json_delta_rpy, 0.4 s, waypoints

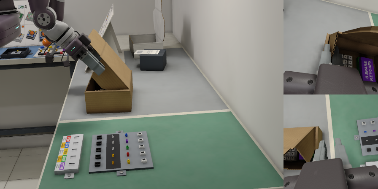R 485 -168 179, 65 10 -75, 17 -99 1, 21. L 472 113 133, 86 5 -51, 8 -100 4, 6. Base. Camera 674 -1298 513, -5 93 -35, 100 4 -4

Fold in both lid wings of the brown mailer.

{"right": {"position": {"x": 48.9, "y": -0.7, "z": 0.0}, "rotation": {"roll": -1.9, "pitch": 2.4, "yaw": 17.7}, "grip": 0.16}, "left": {"position": {"x": 0.2, "y": -0.1, "z": -0.3}, "rotation": {"roll": -0.1, "pitch": -0.2, "yaw": 0.0}, "grip": 0.00}, "base": {"forward": 0.0, "left": -0.2, "turn_left": 0.0}}
